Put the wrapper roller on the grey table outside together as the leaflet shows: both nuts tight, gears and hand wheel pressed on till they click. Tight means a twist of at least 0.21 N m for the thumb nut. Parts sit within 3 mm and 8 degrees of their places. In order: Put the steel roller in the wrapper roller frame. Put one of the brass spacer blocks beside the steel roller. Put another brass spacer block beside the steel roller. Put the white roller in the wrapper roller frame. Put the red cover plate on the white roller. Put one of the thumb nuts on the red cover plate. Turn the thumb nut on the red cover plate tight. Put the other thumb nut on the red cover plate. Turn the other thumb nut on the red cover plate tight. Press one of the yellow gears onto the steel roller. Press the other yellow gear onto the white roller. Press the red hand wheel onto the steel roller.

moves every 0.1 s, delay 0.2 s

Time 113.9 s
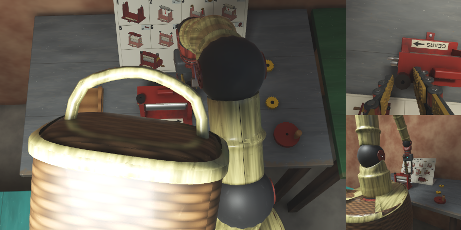C568 R517809403500600501403501474035e527662334

R500500499499443500500
R500500500500443500500
R501500499500443500500
R501501499500443500500
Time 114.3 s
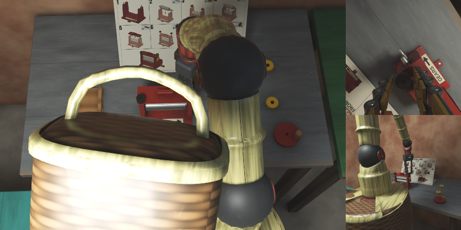C568 R517809403501600501463501407035e527662334

R501501499500443500500
R500500499500443500500
R500500499500443500500
R500500499499443500500
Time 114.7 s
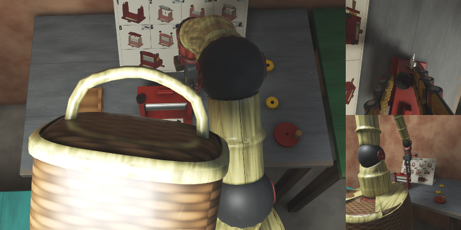C568 R517809403501600501545500411035e527662334

R501501499499445500486
R501501500500455500500
R501500499500468500500
R500500499500482500500
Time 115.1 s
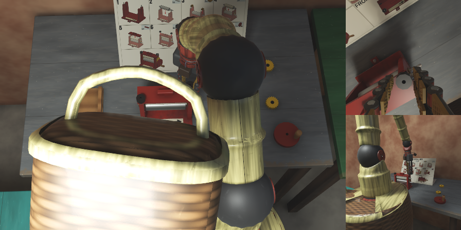C568 R517809403501600500592499461035e527662335

R500500499500495500500
R501501499500508500500
R501500499500519501500
R501500499501535500500
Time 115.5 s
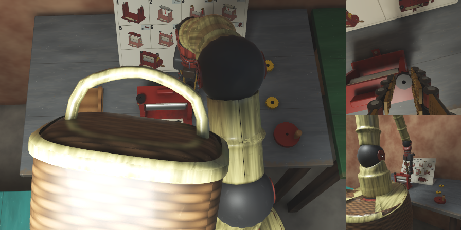C568 R517809403501600501597499478026e527662334

R501500499501549500500
R501500499500555500494
R501500499500557500500
R500500499500557500500
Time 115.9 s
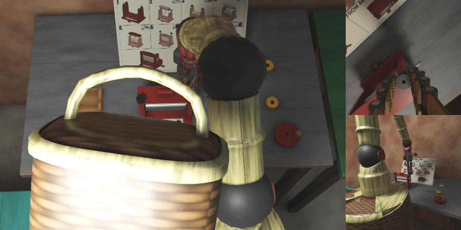C568 R517809403501600501572500431025e527662334

R500500499500557500500
R500500498501557500500
R500500498501557500500
R500500498500557500500
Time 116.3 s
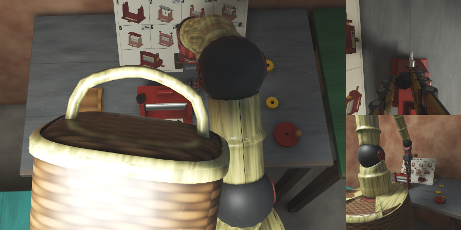C568 R517809403501600501487501401025e527662334

R500500499500557500500
R500500499500557500500
R500500499501557500500
R500500499501556500500
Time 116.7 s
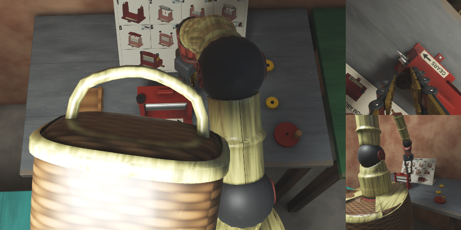C568 R517809403501600500418501443025e527662334

R499500499501556500500
R499500499501557500500
R499500499501557500500
R499500499501557500500
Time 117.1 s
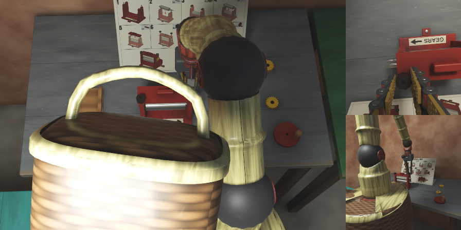C568 R518809403501600500403500523025e527662334

R499500499501557500500
R500500499501557500500
R500500500501557500500
R500500500501557500500
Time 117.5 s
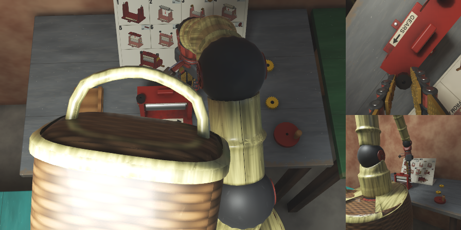C568 R517809403501600501443500582025e527662334

R500500500501557500500
R500500500501557500500
R500500500501557500500
R500500500501557500500
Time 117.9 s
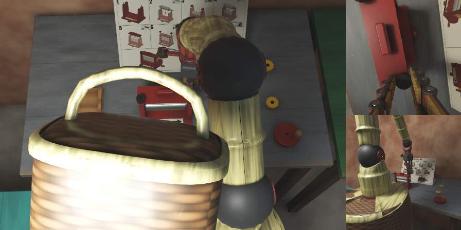C568 R517809403501600500533500594025e527663334

R500500499501553500510
R500500499501537500500
R500500499501519499500
R500500499501507499500
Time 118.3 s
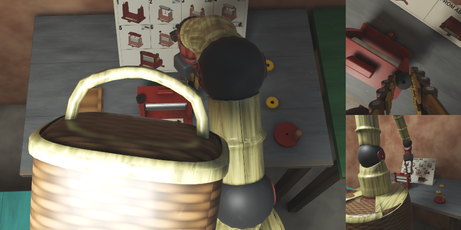C568 R517809403500600500587500549025e527663334

R501500499
hold
hold
hold
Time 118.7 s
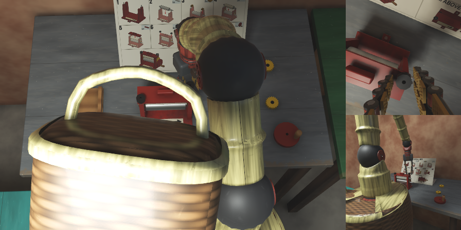C568 R517809403501600501590499544035e527662334

hold
R500500499500477500500
R500500499500454500500
R500500499499444500500
R501501499499443500500
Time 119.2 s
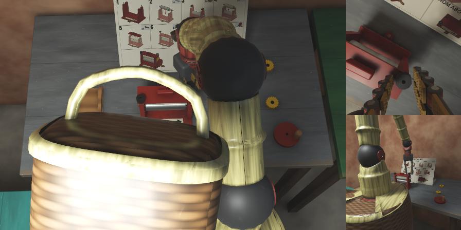C568 R517809403501600501571499570035e527662334

R501501500500443501500
R501501499500443501500
R501500499499443500500
R500500499499443500500
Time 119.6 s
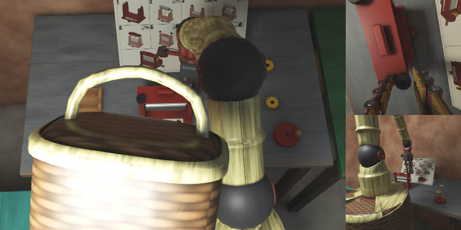C568 R517809403500600501496499600035e527662334

R500500499500443500500
R501501499500443500500
R501501499500443500500
R500500500500443500500
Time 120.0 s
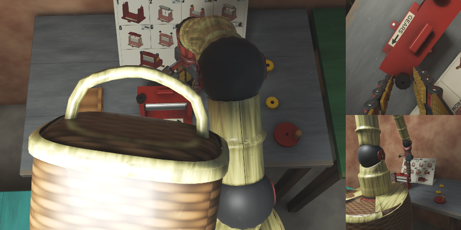C568 R517809403501600501430500571035e527662334

R500500499499443500500
R501500499499443500500
R501501499500444500500
R501501499500444500500
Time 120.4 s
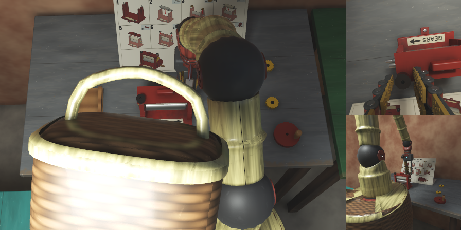C568 R517809403501600500401501485035e527662334

R500501499500443500500
R500500499500443500500
R500500499500443500500
R501500499499443500500
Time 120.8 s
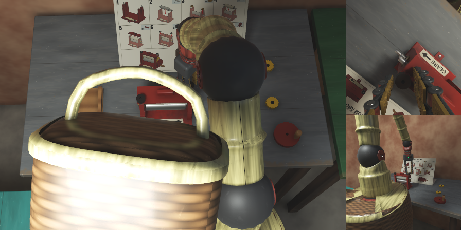C568 R517809403501600501445501417035e527662334

R501501500499443500500
R501501499500443500500
R500501499500443500500
R500500499500443500500
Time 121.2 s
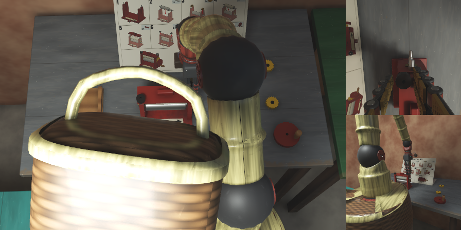C568 R517809403501600500515500401035e527662334

R500500499500443500500
R501500499500445500480
R501501499500455500500
R501501499500468500500
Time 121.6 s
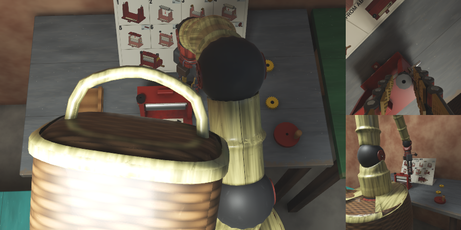C568 R517809403501600501589500453035e527662334

R500500499499483500500
R500500499500495500500
R500500499500507500500
R501501499500518500500
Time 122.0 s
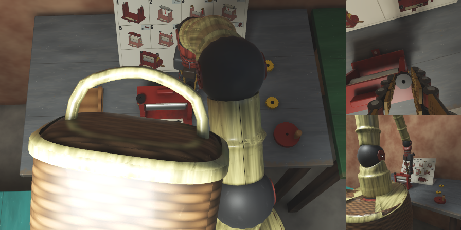C568 R517809403501600501598499482026e527662334

R501501499500535500500
R501500499501549500500
R501500499501555500500
R501500499501555500500
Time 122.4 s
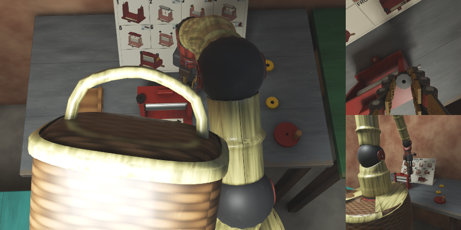C568 R517809403501600501579500439025e527662334

R501500499501556500500
R501500499501556500500
R501500498501556500500
R501500498501556500500
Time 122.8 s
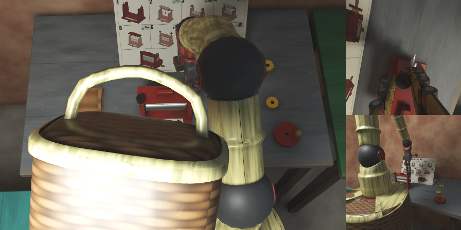C568 R517809403501600500510500400025e527662334

R500500498501556500500
R500500498501556500500
R500500498501556500500
R500500498501556500500
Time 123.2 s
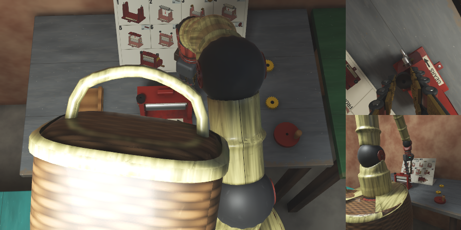C568 R517809403501600500434501425025e527663334

R500500498501556500500
R500500498501556500500
R499500498501556500500
R499500499500556500500
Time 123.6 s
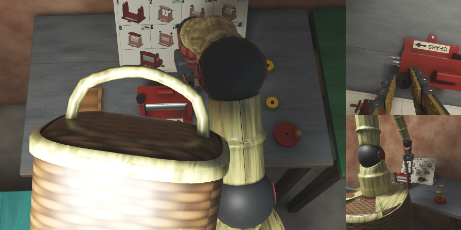C568 R518809403500600501400500498025e527663334

R499500499500555500500
R499500499500555500500
R499500499501556500500
R499500499501556499500
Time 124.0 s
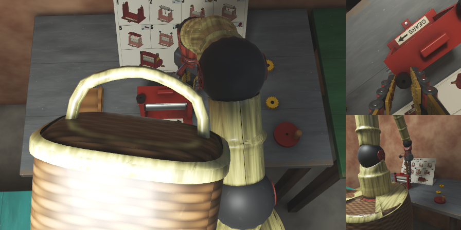C568 R518809403500600500430500571025e527663334

R499500499500556500500
R499500500500553500500
R500500500501534500500
R501500500501514500500
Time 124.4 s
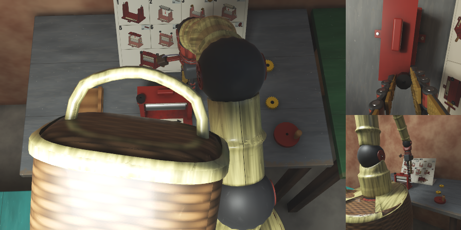C568 R517809403501600500502500600025e527663334

hold
hold
R501500499500523500500
R501500499500542500500
